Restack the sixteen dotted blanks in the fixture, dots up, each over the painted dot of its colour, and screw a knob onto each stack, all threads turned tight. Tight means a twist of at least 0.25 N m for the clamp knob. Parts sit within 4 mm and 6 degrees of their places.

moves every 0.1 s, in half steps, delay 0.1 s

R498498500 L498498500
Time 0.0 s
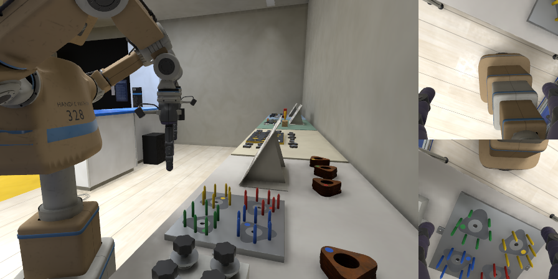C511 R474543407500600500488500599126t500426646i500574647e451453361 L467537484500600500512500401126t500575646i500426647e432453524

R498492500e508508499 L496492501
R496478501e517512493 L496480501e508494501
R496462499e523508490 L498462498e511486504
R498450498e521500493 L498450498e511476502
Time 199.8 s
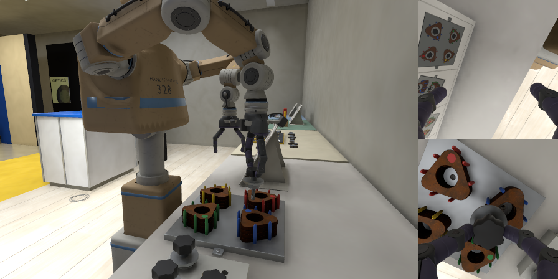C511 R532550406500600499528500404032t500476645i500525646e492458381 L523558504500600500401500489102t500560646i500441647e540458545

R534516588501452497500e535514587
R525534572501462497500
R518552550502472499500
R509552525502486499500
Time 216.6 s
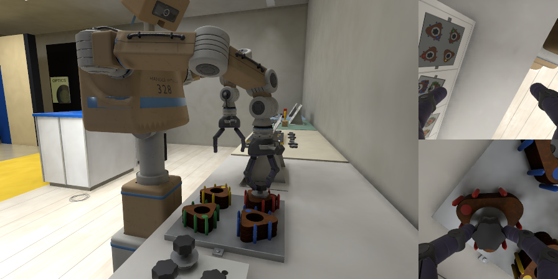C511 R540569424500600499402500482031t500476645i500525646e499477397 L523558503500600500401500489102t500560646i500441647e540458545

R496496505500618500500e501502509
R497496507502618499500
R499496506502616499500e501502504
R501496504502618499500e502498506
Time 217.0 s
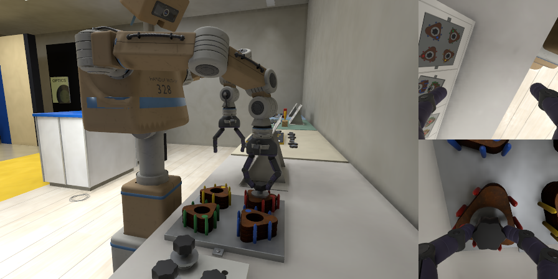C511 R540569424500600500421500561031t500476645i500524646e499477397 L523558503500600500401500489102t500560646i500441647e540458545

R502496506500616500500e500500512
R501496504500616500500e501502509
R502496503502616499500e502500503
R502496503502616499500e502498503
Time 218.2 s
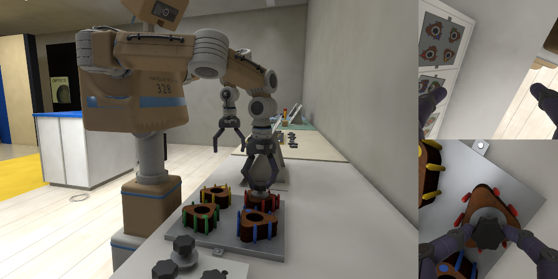C511 R540569425499600500600501504033t500474646i500524646e499478397 L523558504500600500401500489102t500560646i500441647e540458545

R498498497499452498500t500496500i500506500e502486506
R496498498500410500500t500494500i500508500
R496496498500392500500t500495500i500506500
R497496499502388499500t500497500
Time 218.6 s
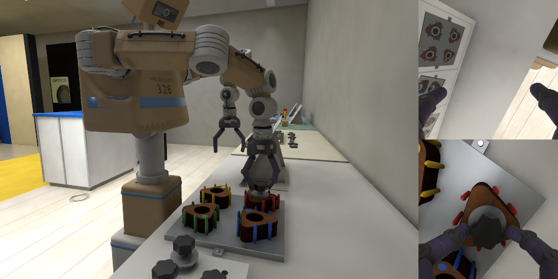C511 R540569425500600500592500540045t500469646i500530646e499474398 L523558504500600500401500489102t500560646i500441647e540458545

R496496501502386499500
R496496501500386500500
R497496499500384500500
R497498499500386500500
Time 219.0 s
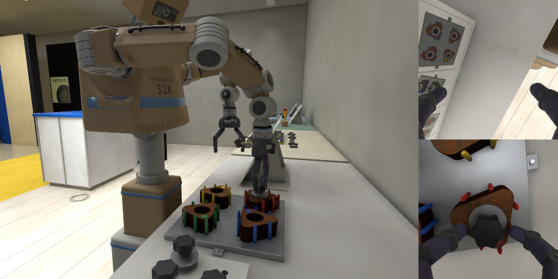C511 R540569425500600500532500595049t500467646i500533646e500470400 L523558504500600500401500489102t500560646i500441647e540458545

R497498499500384500500e503500508
R496498501500386500500e502508503
R496498498500386500500
R496498498500386500500e502504503
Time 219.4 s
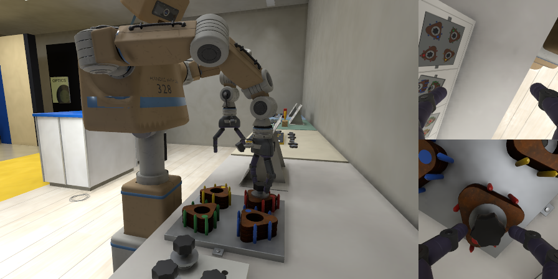C511 R540569425499600500451500587049t500467646i500533646e500469401 L523558504500600500401500489102t500560646i500441647e540458545

R497496499500384500500e503506501
R496496501500386500500e503506501
R496496501502384499500e500504500
R497498499502384499500
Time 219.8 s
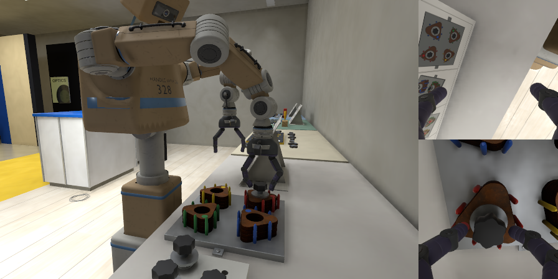C511 R540569425499600500403499523049t500467646i500533646e500469400 L523558504500600500401500489102t500560646i500441647e540458545

R496498498499384498500e501500504
R497496499499386498500e501504502
R496498498500384500500e502508499
R497498499500388500500e503506501
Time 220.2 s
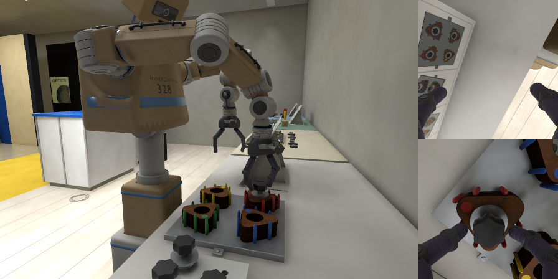C511 R540569425500600499419500442049t500467646i500533646e500469400 L523558504500600500401500489102t500560646i500441647e540458545

R497498499500386500500
R497498499500384500500e502500506
R496496501502384499500e498504501
R496496498502386499500e499504496
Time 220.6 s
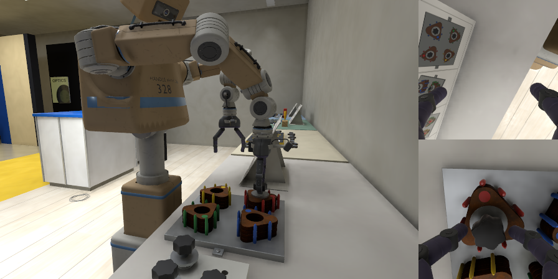C511 R540569425500600500488500401049t500467646i500533646e500469400 L523558504500600500401500489102t500560646i500441647e540458545

R496498498500384500500t500506500i500495500
R497496499500384500500t500512500i500489500
R498496501500394500500t500512500i500489500
R497496499500432500500t500507500i500489500
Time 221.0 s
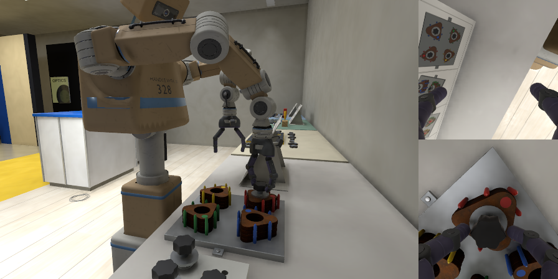C511 R540569425500600500566500424036t500474646i500527646e500466402 L523558504500600500401500489102t500560646i500441647e540458545

R496498498t500504498i500494498
Rt500513495i500481493
Rt500522490i500470486
R496498498502508499500
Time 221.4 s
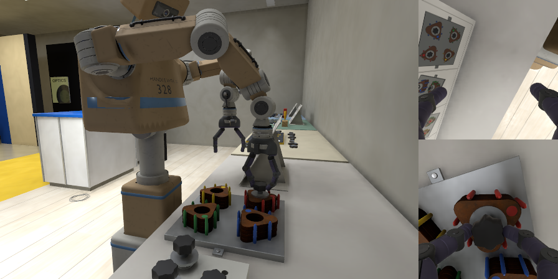C511 R540569425500600500580500439032t500475646i500524646e500465403 L523558504500600500401500489102t500560646i500441647e540458545

R496496498500546500500t500524491i500469487
R496496498500588500500
R497496499500610500500
R497496499500614500500i500468486
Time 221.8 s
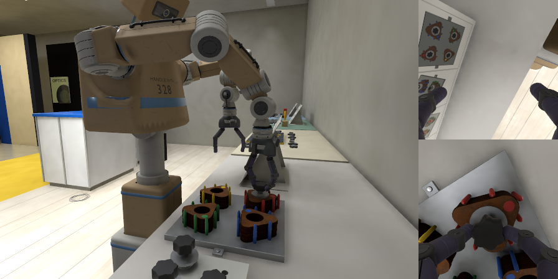C511 R540569425500600500548500412031t500476645i500524646e500468401 L523558504500600499401500489102t500560646i500441647e540458545

R496496498500616500500
R496496501500616500500
R496496501500616500500
R496496501500616500500
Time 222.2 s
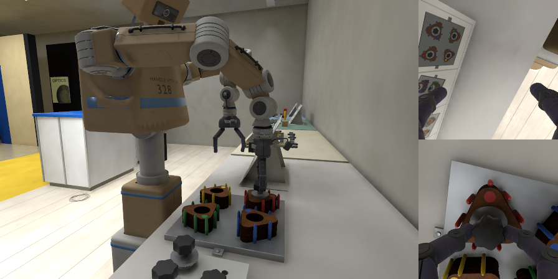C511 R540569425500600500465500406031t500476646i500524646e499473398 L523558504500600500401500489102t500560646i500441647e540458545

R496496501500612500500
R496496501500612500500
R497496502500612500500e503508508
R497496502500614500500
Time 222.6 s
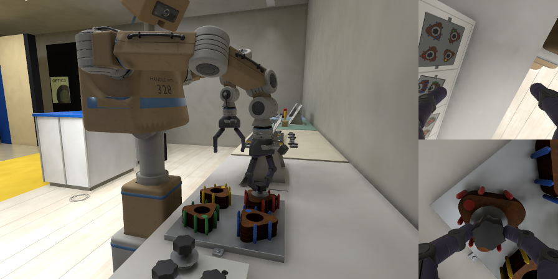C511 R540569424500600500407500462031t500476646i500524646e499477397 L523558504500600500401500489102t500560646i500441647e540458545

R497496502500616500500e503502508
R497496502500616500500e503500508
R498496504500612500500e501498509
R498496504500614500500e500502507
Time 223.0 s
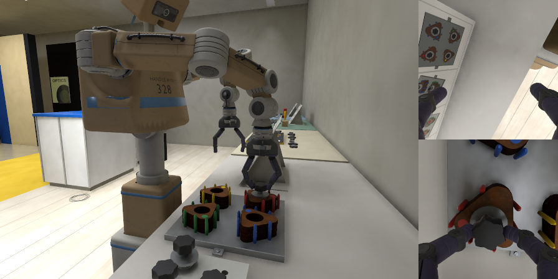C511 R540569424500600500410500544031t500477646i500524646e499477397 L523558504500600500401500489102t500560646i500441647e540458545

R498496504500614500500e500500507
R499496503500616500500e500500507
R499496503500616500500e499502506
R499496503502612499500e501502502
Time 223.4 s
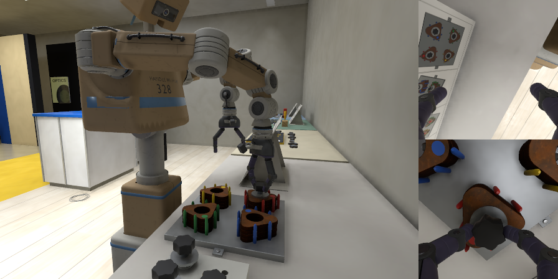C511 R539569424499600500472500596031t500476646i500524646e499478398 L523558504500600500401500489102t500560646i500441647e540458545

R501496502501614497500e501500502
R501496502499614498500e502498506
R501496502500616500500e502500506
R501496502500616500500e499500506
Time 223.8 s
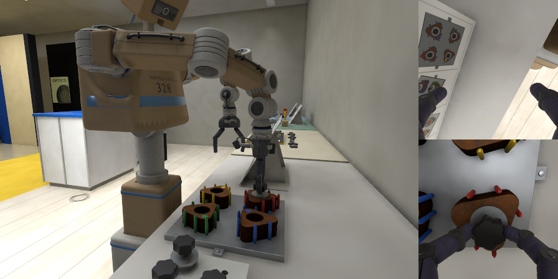C511 R539569425500600500552500585031t500476646i500524646e499477397 L522558504500600500401500489102t500560646i500441647e540458545

R502496499500616500500e498500504
R502496499499612498500t500518494i500475491
R499496498499600498500t500506498i500491498e501504502
R499498498501582497500t500499500i500501500
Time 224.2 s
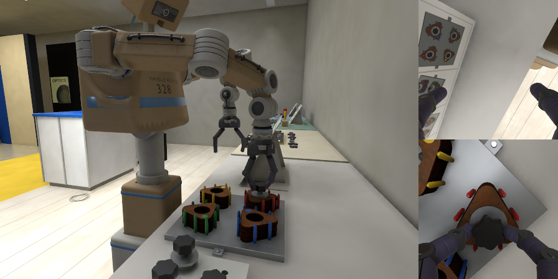C511 R540569425500600500598500519032t500476646i500524646e499478397 L523558504500600500401500489102t500560646i500441647e540458545

R499498498502518499500t500497500i500503500
R499498498500452500500t500496500i500505500
R497498499500412500500t500493500i500508500e502476513
R497496499500398500500t500493499i500506500
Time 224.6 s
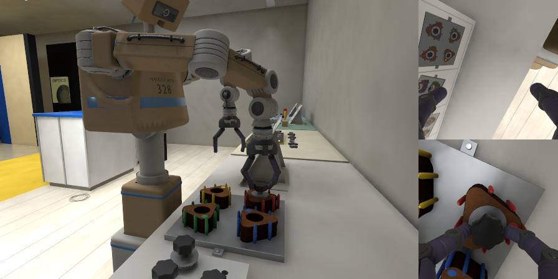C511 R540569425500600500598500520040t500471646i500528646e499476398 L523558504500600500401500489102t500560646i500441647e540458545

R496496498500394500500t500496500
R496496501500394500500t500499500
R496496501502396499500t500501500
R497498499502394499500t500501500
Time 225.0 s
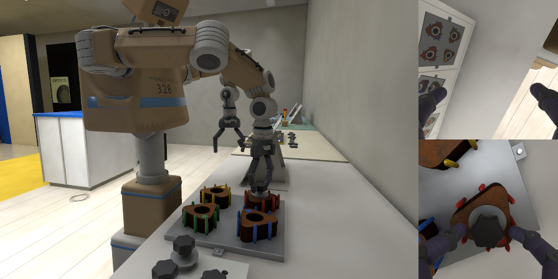C511 R540569425500600500556500583050t500466646i500532646e500472399 L523558504500600500401500489102t500560646i500441647e540458545

R496498498500392500500
R494496499500392500500e501492509
R497496499500392500500e502504506
R497498499500394500500e504508502
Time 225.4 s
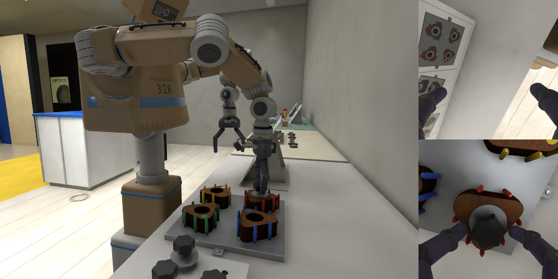C511 R540569425499600500482500598049t500467646i500533646e500469400 L523558504500600500401500489102t500560646i500441647e540458545

R496498501500394500500
R496498501500394500500e502502503
R497496499502392499500e500506500
R496498498502392499500e500504500
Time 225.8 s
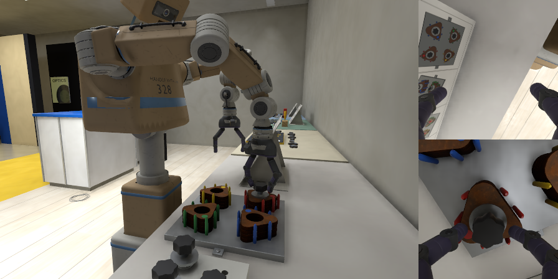C511 R540569425499600500418499557049t500467646i500533646e500470400 L523558504500600499401500489102t500560646i500441647e540458545

R497496499499392498500e502500506
R496498501499392498500e501504504
R497496499500394500500e501508502
R497498499500394500500
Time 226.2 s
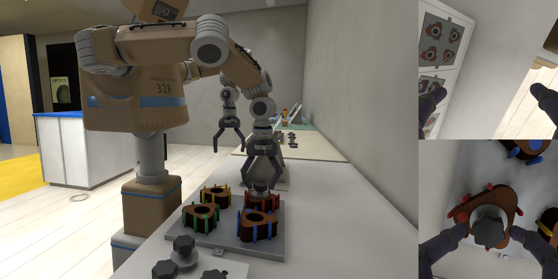C511 R540569425500600500402500482049t500467646i500533646e500470400 L523558504500600500401500489102t500560646i500441647e540458545

R496498498500396500500e501502504
R497496499502394499500e500502500
R496498498502392499500e499504498
R497498499500392500500e504504502
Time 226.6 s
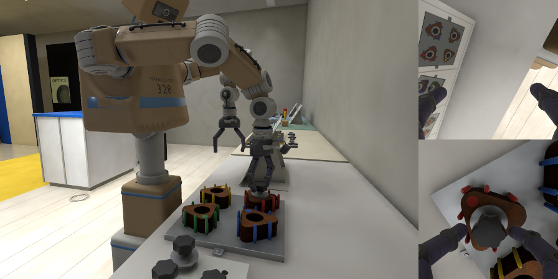C511 R540569425500600500442500419049t500467646i500533646e500469400 L523558504500600500401500489102t500560646i500441647e540458545

R497498499500394500500e502506503
R497496499500392500500t500506500i500495500
R496498501500392500500t500512500i500489500e501494509
R496496501502400499500t500512500i500488500
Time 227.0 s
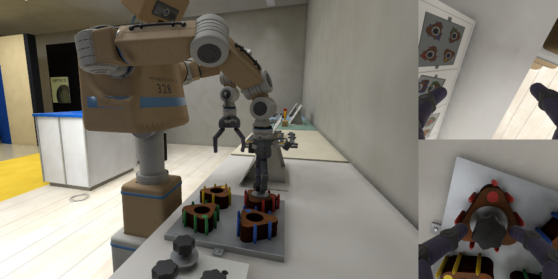C511 R540569425500600500516500401044t500470646i500531646e500468401 L523558504500600500401500489102t500560646i500441647e540458545

R496496498502436499500t500507500i500492500
Rt500504498i500492497
Rt500513494i500480492
R497498499500500500500t500521491i500469486
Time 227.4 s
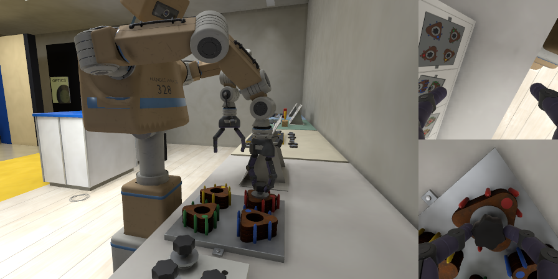C511 R540569425500600500552500414034t500475646i500525647e500467401 L523558504500600499401500489102t500560646i500441647e540458545

Rt500521491
Rt500523491i500468487
hold
hold
R497494499
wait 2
R497494499500542500500
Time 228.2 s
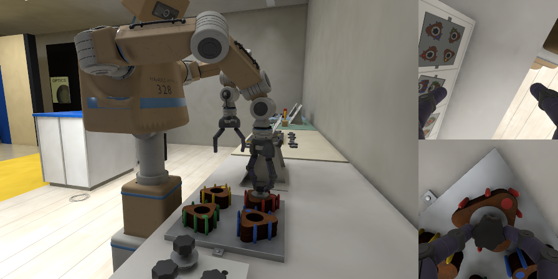C511 R540569425500600500552500414031t500476645i500524646e500467401 L523558504500600500401500489102t500560646i500441647e540458545

R497494499500586500500
R497494499500604500500
R497494499500606500500
R497494499500604500500
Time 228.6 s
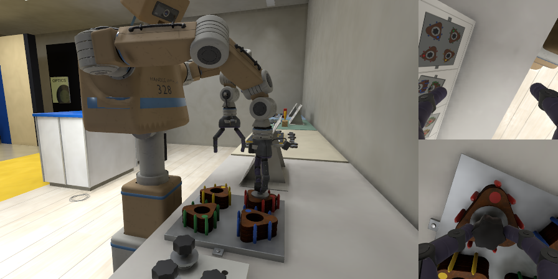C511 R540569425500600500486500401031t500477645i500525646e500471399 L523558504500600500401500489102t500560646i500441647e540458545

R496494501500608500500
R496494501500606500500
R496494501500604500500
R496494501500606500500
